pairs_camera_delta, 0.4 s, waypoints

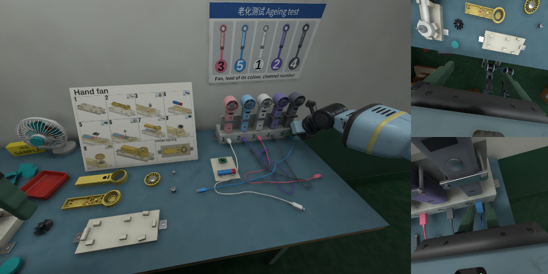R 382 -12 689, -8 26 96, 99 -9 11, 25. L -321 109 215, 0 79 61, 99 -6 8, 110. Base. Camera 453, 0 -79 -61

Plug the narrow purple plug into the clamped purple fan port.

R: position x=+1 y=-4 z=-17 rotation rx=+0.5 ry=+0.8 rz=+0.6 | L: position x=+0 y=+0 z=+0
